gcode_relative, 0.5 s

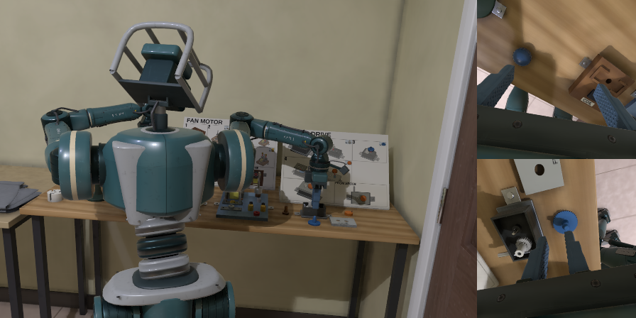R 137 -540 888, 0 0 -100, -94 35 0, 24. L 410 0 966, 0 0 -100, 0 -100 0, 110. Base. Camera -1050 118 1390, 92 -29 -26, -29 -96 5

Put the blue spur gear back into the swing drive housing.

T1 G91 G1 X-12.8 Y3.2 Z-14.9
